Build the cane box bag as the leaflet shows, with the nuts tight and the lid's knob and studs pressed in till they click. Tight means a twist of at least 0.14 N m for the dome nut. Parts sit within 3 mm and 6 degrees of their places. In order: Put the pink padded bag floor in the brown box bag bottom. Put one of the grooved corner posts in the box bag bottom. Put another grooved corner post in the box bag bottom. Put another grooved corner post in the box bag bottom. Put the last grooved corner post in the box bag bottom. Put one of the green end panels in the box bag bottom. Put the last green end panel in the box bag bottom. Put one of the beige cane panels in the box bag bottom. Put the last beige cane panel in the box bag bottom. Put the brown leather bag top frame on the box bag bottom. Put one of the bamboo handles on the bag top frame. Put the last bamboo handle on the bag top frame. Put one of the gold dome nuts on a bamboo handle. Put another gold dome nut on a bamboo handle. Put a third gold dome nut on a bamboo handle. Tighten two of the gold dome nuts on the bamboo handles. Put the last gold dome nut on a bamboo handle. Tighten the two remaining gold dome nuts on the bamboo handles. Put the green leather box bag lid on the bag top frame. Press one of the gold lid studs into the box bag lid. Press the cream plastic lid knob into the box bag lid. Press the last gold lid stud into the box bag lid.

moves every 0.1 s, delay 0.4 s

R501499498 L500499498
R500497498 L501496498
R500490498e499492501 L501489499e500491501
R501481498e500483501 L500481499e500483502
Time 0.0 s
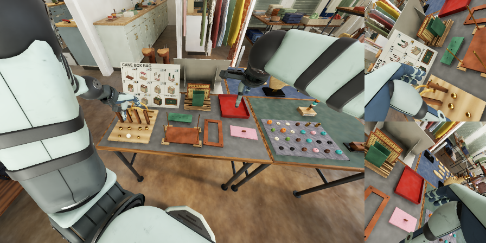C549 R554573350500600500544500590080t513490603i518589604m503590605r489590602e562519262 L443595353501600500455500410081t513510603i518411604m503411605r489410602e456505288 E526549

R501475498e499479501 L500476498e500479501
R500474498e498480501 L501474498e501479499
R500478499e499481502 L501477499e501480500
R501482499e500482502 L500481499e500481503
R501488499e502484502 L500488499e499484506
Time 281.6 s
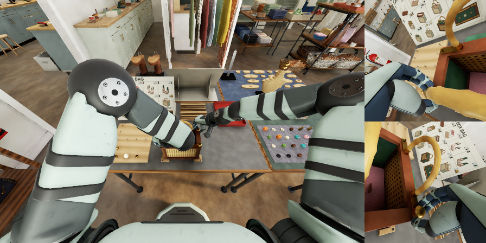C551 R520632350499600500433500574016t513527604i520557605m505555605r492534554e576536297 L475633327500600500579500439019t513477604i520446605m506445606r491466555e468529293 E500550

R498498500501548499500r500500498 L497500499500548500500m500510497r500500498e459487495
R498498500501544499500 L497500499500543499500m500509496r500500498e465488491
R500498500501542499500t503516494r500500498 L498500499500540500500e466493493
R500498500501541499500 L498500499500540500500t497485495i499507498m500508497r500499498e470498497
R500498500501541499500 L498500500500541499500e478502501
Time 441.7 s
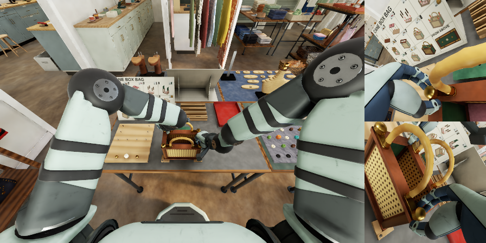C551 R520634327500600501462499593025t513520604i520558605m505558605r491534554e555521291 L476634350501600499561499420027t513480604i520441605m506440605r491466554e457536302 E500550

Ri500499500m500498500 Lt500499500i500501500m500501500
R499499499t500504500i500495500m500495500 L501499500t500496500i500504500m500505500
Rt500508500m500494500 Lt500495500i500505500
R499500498500501500500t500504500i500495500m500494500 L500500499500501500500i500505500m500505500
Rt500504500i500495500m500495500 Lt500496500i500505500m500501500
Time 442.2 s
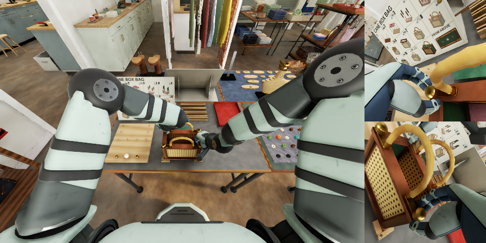C551 R521634327500600500462499593025t513520604i520558605m505558605r491534555e556521291 L476634350501600499560499420026t513480604i520442605m505441605r491466555e458536302 E500550

Rt501505498i499496499m500496498 Lt500496500i500503500
Rt502514495i498493497m500493496r500500498 Lt500496499i499502499m500503499
R499500498500503500500t503522492i498490496m499490494 L500499498501504500500t501488496i498506498m500508497r500500498
R499499499500517500500t503522492i498489496m499489495r500500497e484502502 L499499498501517500500t501484494i498508497m499510496
R499499499500532499500e469504503 L498499498500531500500r500500497
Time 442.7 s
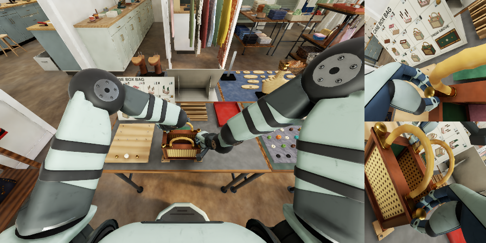C551 R520634327500600501463499593016t512524605i521553606m505553606r491534555e555521291 L477634350500600499560499420017t513475605i521447606m505445606r491466555e458537302 E500550

R498498500500539499500i498489496r500500498 L498499499500539500500i499510497
R498498500500542500500t506521492m500488495r500500498 L498499499500542500500t498483494i499511496m500510496r500500498
R499499500501544500500t508522492r500500498e463512501 L499499499500543499500t497481493i498512496r500500498
R500499500501543500500e484519512 L500499499500542499500t496480492m501509496r500500498
R501499500501529500500t509521492i498492497r500501498e495515513 L501499499500529500500t496479491i497514495r500500498
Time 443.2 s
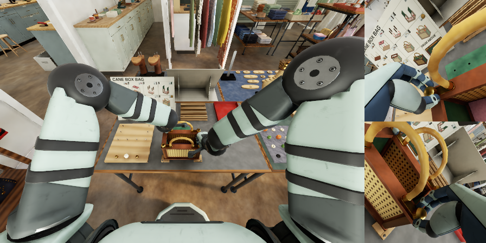C551 R520634327500600499494500600013t509526604i520551605m505552605r491534552e547522292 L476634350500600500531500405013t516473604i520447605m504447605r491466553e452534301 E500550

R501499499500512500500i498493498m499486493r500501498 Lt494479492i498515495m501507497r500500498
R502499499 Lt492480491m501506497r500499498
Rt512521492i498494498m499485493r500501498 L503498498500501500500
Lt490480491r500499498
Rt513522491
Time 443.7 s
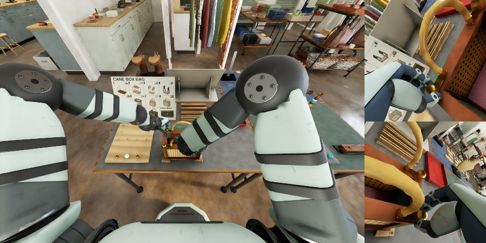C551 R521634327500600500556500583012t507527603i520548604m506554606r491534550e533528293 L476634350501600500467500406011t519472604i520445606m504451604r491466550e431533298 E500550

hold
Rt514522491r500501499 Lt489480491r500499499
Rt509514496i499496498m499491496 Lt493488496i498510497m500504498r500499500
Rt501502500i500499500m500498500r500500501 Lt499498500i500502500m500501500r500500501
R502499499t499500500i500501500m500501500r500499501 Lt500501500i500499500m500499500r500501501
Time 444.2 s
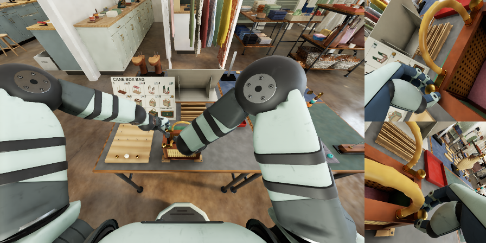C551 R520634327500600500557500582012t507527603i520548604m505553606r491536547e532528294 L476634350501600500466500406011t519472604i521445606m505451604r491465547e430533299 E500550

Rt500499500 Lr500501500
Rm500501500 Lt499500500i500499500m500498500
Rt501499500i500501500m500501500 Lt499501500i500499500
Rt501497500i500504500m500504500 Lt499504500i500496500m500495500
Rt503495500i500508500r500499503 Lt496506500m501493500r500501503
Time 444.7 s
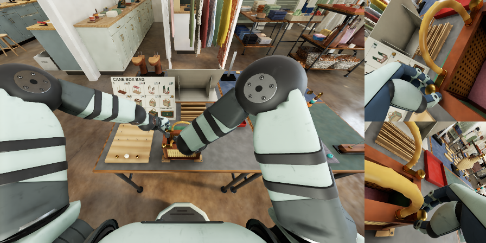C551 R520634327500600500557500582015t506525604i521550605m505555606r491536548e533528294 L476634350501600500466500406014t520473604i521444606m504450605r491465548e430533299 E500550

Rt505495500i499508500m500503499r500499505 Lt495505500i499498499m501492500r500501505
Rt504498500i499505500 Lt495503500m501495500r500501505
Rr500499505 Lm501499500r500500505
Rt501501500 Lt498501500
Lr500500503
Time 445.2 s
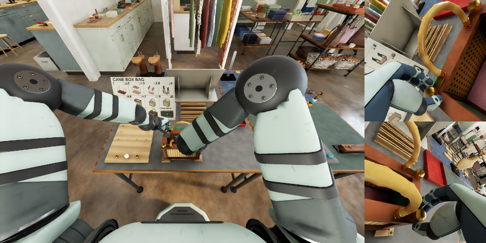C551 R520634327500600500557500582024t508521604i521556605m505558606r491535549e532528294 L476634350501600500466500406024t518478604i521440606m504443605r491466549e429533299 E500550

Li500501500
hold
hold
L501500499
hold
L501499499
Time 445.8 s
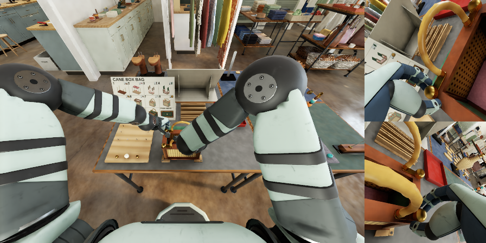C551 R520634327500600500557500582026t512520604i520559605m505559605r491533555e532528294 L476634350501600500466500406027t513480604i520441605m506441605r491466556e430533299 E500550

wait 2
R501483499t501496500i500504500m500504500 L501481499t499502500i500498500m500498500
R501464499t501492500i500507500m500507500 L500461499
R501451497t501489500i500510500m500510500 L500447498
R501446498500499500500t500488500i500511500m500511500 L498443498500502500500e489475472
R500454505500492500500t500488500i500512500m500512500 L485455499501510500500e472488474
R499467513500484500500t500488500i500512500m500512500 L469472500502520499500e456502478
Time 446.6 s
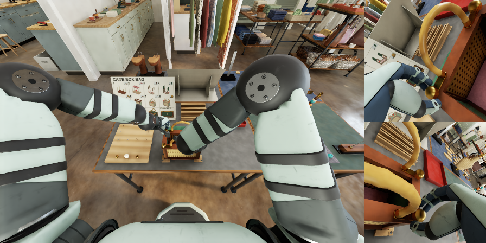C551 R520631327500600500557500582027t512519604i520560605m505560605r491533555e533526292 L476631350501600499466500406027t513481604i520441605m506441605r491466556e430531297 E500550

R497483520500476500500t500488500i500509500m500512500 L457488502503528498500e447514481
R496495523500471500500t500488500i500511500m500511500 L452498502503531497500
R498500524500469500500t500491499i500508500m500509500 L450502501503533497500
R499500523500468500500 L451501500503533497500
R500500522500468500500i500502500 L453501500502533497500
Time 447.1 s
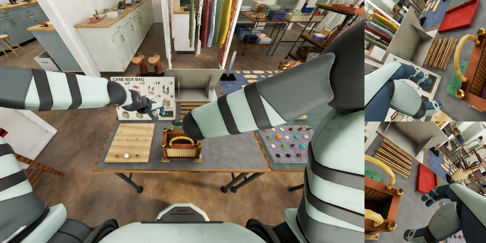C551 R520607331500600500546500589060t512503604i520576605m505576605r491533555e545512280 L469606351501600501452502413030t512482604i520440605m506439605r491466556e416521284 E500550

R500500522500468500500 L452501500502534496500
R499500523500468501500 L451501501501534496500
R498500524500469501500e526521514 L452501501500532496500
R499500523501469500500 L458501500500528497500
R499502522501468500500 L466500499500523497500
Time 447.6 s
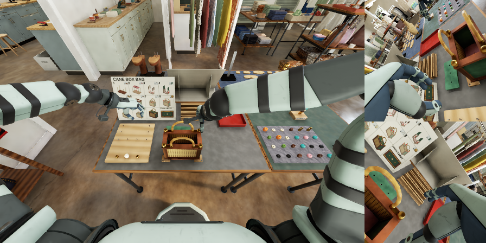C551 R519606343500600500490500600080t512491603i520588605m505588605r491533555e564515283 L443606351509599504411510457030t512482604i520440605m506439605r491466556e397533277 E500550

R498514521500469500500 L482499498499514498500
R499529520500471500500 L495499497
R499543519500474501500
R500552518500476501500
R499555516501476500500
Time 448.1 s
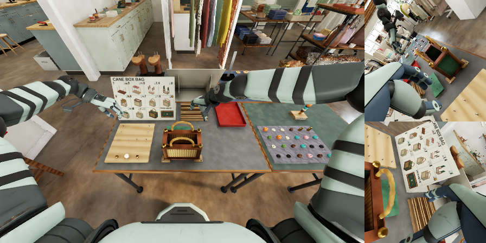C551 R517606356500600500435500576080t512490603i520587605m505588605r491533555e576525290 L418607352518598498402518511030t512482604i520440605m506439605r491466556e397547287 E500550

R498556515501477500500
R498555512500483500500
R500554507500489500500
R501546503501495501500
R501534500
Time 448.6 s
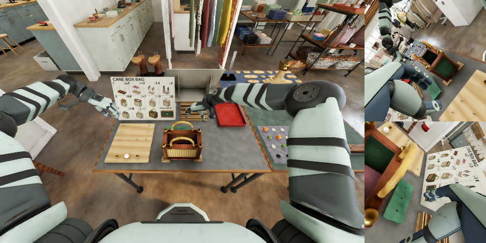C551 R516630368500600500407500536080t512490603i520587605m505589605r491533555e569547306 L416607352518598497403518515030t512482604i520440605m506439605r491466556e397549289 E500550

R501518498501500500500
hold
hold
hold
L502499499
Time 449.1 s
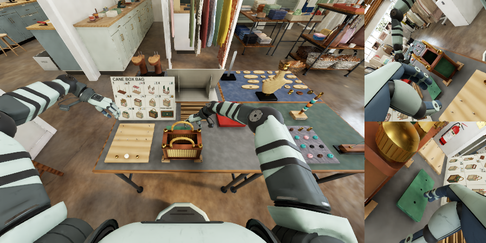C551 R516657372499600500402500517080t512490603i520587605m505589605r491533555e562572312 L417607352518598497403518515030t512482604i520440605m506439605r491466556e397549288 E500550

hold
hold
R502498499
hold
hold
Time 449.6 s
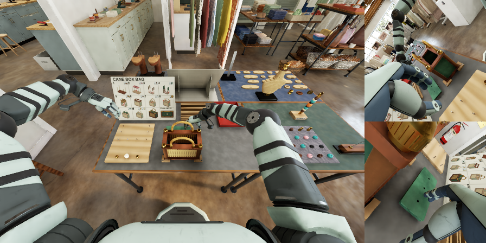C551 R516658372500600500401500517080t512490603i520587605m505589605r491533555e561573312 L417607352518598497403518515030t512482604i520440605m506439605r491466556e397549288 E500550

hold
Ri499501499m500499500
Ri497502499m499488500
Ri495502499m499461487
Rt500499500i494503498m499454470
Rm501463460
Rm501483469
hold
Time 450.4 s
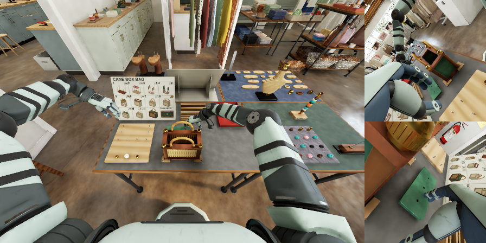C551 R516658372500600500401500517080t512490603i519586605m505586605r491533555e562573312 L417607352518598497403518515030t512482604i520440605m506439605r491466556e397549289 E500550

Rm500499494
Rm500500498
R499504498
R497512498
R496515498
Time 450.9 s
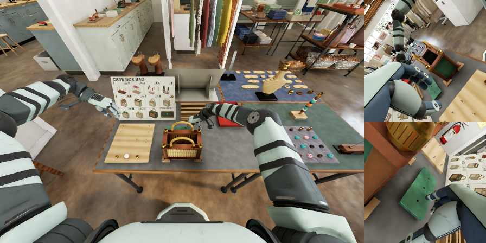C551 R516658372500600500401500517059t512489603i513585605m505537564r491533555e562573312 L417607352518598497403518515030t512482604i520440605m506439605r491466556e397549289 E500550

R497514498
R499509498
hold
hold
hold
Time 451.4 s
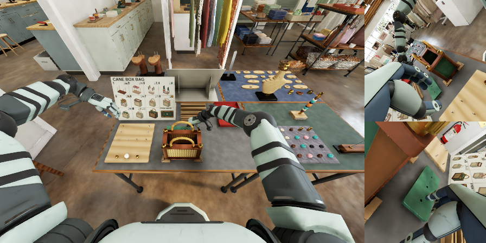C551 R515662372500600500401500517059t512489603i513585605m505537563r491533555e560577312 L417607352518598497403518515030t512482604i520440605m506439605r491466556e397549289 E500550

hold
R501500499
R501501499
R501502498
R501502498
R501503498
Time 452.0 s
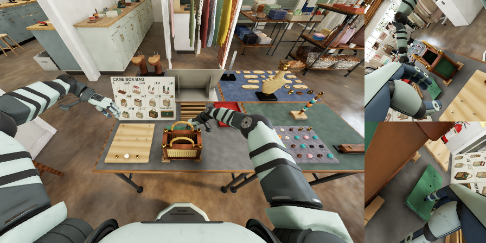C551 R514665372500600500401500517059t512489603i513585605m505537563r491533555e559579312 L417607352518598497403518515030t512482604i520440605m506439605r491466556e397549289 E500550

R501503498i500504499
R501498498i500505498
hold
hold
Ri500500501
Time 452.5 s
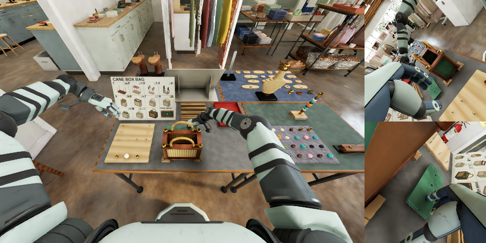C551 R514666372500600500401500517059t512489603i513586605m505537563r491533555e559580312 L417607352518598497403518515030t512482604i520440605m506439605r491466556e397549289 E500550

hold
hold
R503499499
R507500498
R511501498
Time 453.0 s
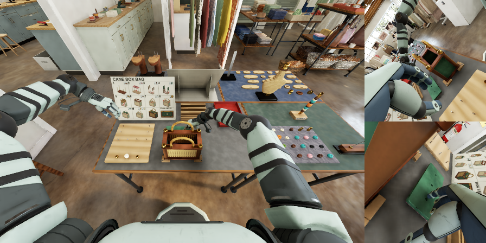C551 R514666372500600500402500517062t512489603i513591603m505537563r491533555e559580312 L417607352518598497403518515030t512482604i520440605m506439605r491466556e397549288 E500550

R515501498
R519501497
R522501496
R524501497
R524501497
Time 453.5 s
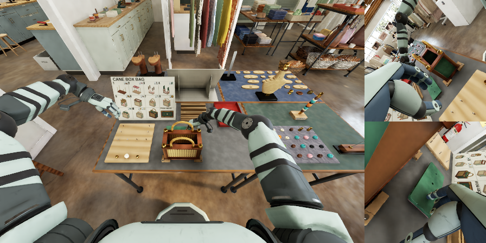C551 R517666372500600500402500517061t512489603i513589604m505537563r491533555e560580312 L417607352518598497403518515030t512482604i520440605m506439605r491466556e397549289 E500550

R524501497
R524501497i500498501
R524501497
R524501497i500497501
R525501497499501499500
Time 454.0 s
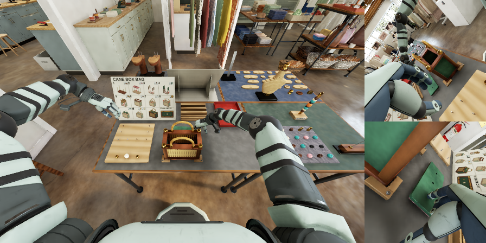C551 R528667371499600500401499517061t512489603i513590603m505537563r491533555e567579311 L417607352518598497403518515030t512482604i520440605m506439605r491466556e397549289 E500550

R524501496i500496501
R524501497
R524501497i500495502
R523501497i500495502
R520501497
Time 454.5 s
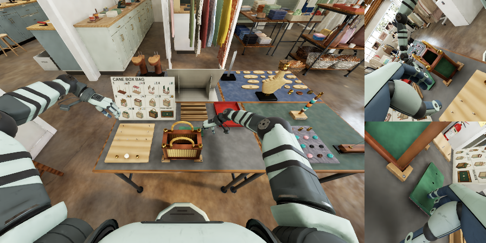C551 R540667370500600500402500518062t512489603i513591603m505537563r491533555e573579309 L417607352518598497403518515030t512482604i520440605m506439605r491466556e397549289 E500550

R515501497i500493503
R508501498i500492503
hold
Ri500493502
Ri500493502
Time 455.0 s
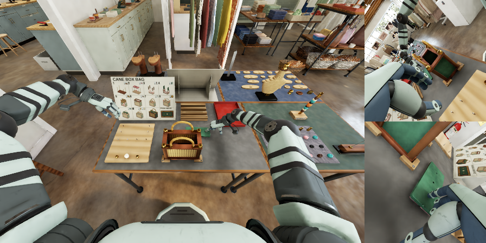C551 R552667370500600500402500518062t512489603i513592603m505537563r491533555e579581308 L417607352518598497403518515030t512482604i520440605m506439605r491466556e397549289 E500550

R502498498t500501501i500495502
R501485498499503500500t500502501i500496502
R500476499499509500500t500501500i500499500
R497481500498519501500
R495491500496527502500i500503499
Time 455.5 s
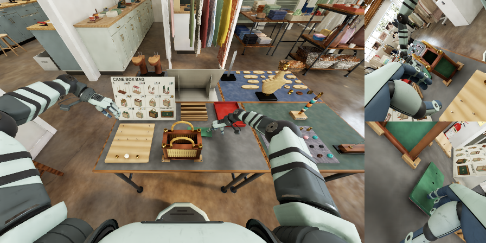C551 R554667370499600500402499518061t512489603i513590603m505537563r491533555e579581307 L417607352518598497403518515030t512482604i520440605m506439605r491466556e397549289 E500550

R494496501496530502500
R494497501496530502500
R495497501496530502500
R495498501497530502500
R495497500498530503500
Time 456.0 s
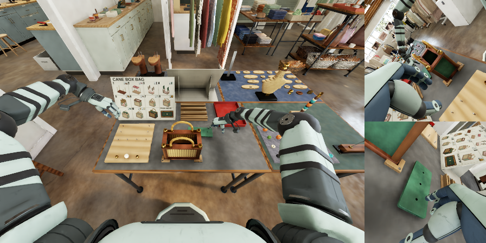C551 R553659370497600496410499543057t512491603i513584605m505537563r491533555e583570306 L417607352518598497403518515030t512482604i520440605m506439605r491466556e397549289 E500550

R496497500499531504500e506499497
R496497500499531505500
R496499500499530505500
R495498500499530504500
R495498499499526503500
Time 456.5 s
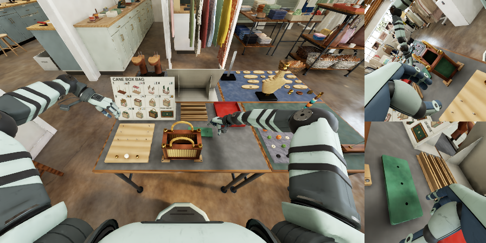C551 R549658370489599493448500586059t512491603i513587604m505537563r491533555e587563303 L417607352518598497403518515030t512482604i520440605m506439605r491466556e397549289 E500550

R497498500500515502500
hold
hold
R501499499500500500500
hold
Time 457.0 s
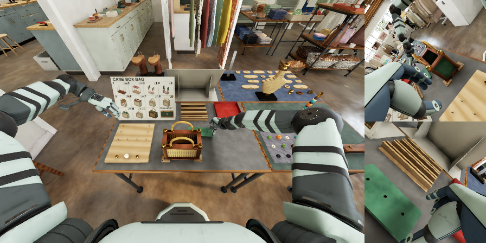C551 R546657371479598500502500600059t512491603i513587604m505537563r491533555e587562303 L417607352518598497403518515030t512482604i520440605m506439605r491466556e397549289 E500550

hold
hold
hold
hold
hold
hold
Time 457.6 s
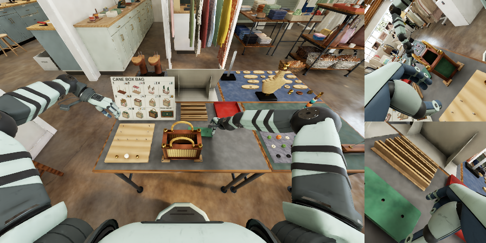C551 R546657371478598501506500600059t512491603i513587604m505537563r491533555e587562303 L417607352518598497403518515030t512482604i520440605m506439605r491466556e397549289 E500550

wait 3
R502513498t500501501i500501500
R504526497
R504525498
R502517499
R501509499
Ri500499500
hold
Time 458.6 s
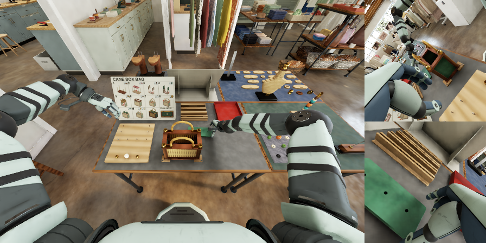C551 R547664371478598501506500600058t512491604i513588604m505537563r491533555e586566304 L417607352518598497403518515030t512482604i520440605m506439605r491466556e397549289 E500550

Rt500504501i500496501
Rt500507501i500493501
Rt500510501i500490501
Rt500511500i500494500
Rt500502500i500499500
Rt500509501i500489501m500500499r500500499
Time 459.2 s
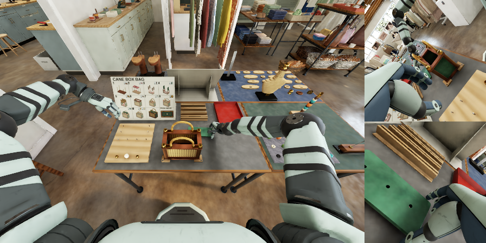C551 R547668371478598501506500600057t512492604i513586604m505537563r491533555e585570305 L417607352518598497403518515030t512482604i520440605m506439605r491466556e397549289 E500550

Rt501519501i501476501m500500497r500500498
Rt502529500i502468499
Rm500500497r500500497
Rt501531498i502470497m500500497
Ri502470497r500500498
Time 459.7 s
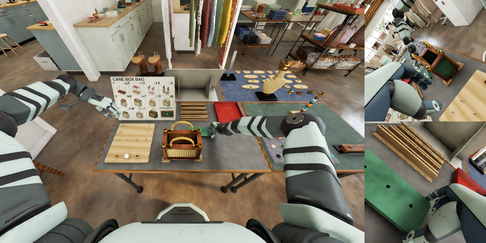C551 R547668371478598501506500600046t512499605i513579605m505537562r491533555e585570305 L417607352518598497403518515030t512482604i520440605m506439605r491466556e397549289 E500550

Rm500500497r500500498
Rr500500498
hold
Rm500500498r500501498
R500500499
R499500499
Rm500501498r500501499
